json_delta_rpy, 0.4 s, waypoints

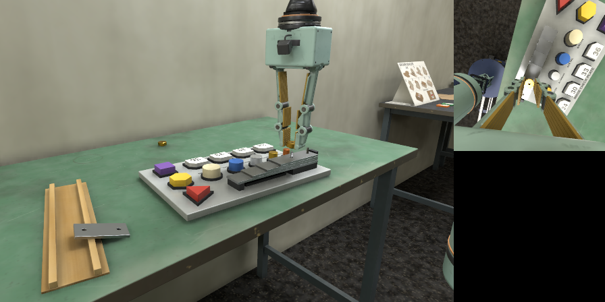R 331 -413 955, 0 0 -100, 20 -98 0, 27. Base. Camera 891 67 1153, -58 -76 -31, -79 61 0

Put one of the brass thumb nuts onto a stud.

{"arm": {"position": {"x": -0.6, "y": 0.8, "z": -2.4}, "rotation": {"roll": -0.1, "pitch": -0.2, "yaw": 0.1}, "grip": 0.08}, "base": {"forward": 0.0, "left": -0.1, "turn_left": 0.0}}
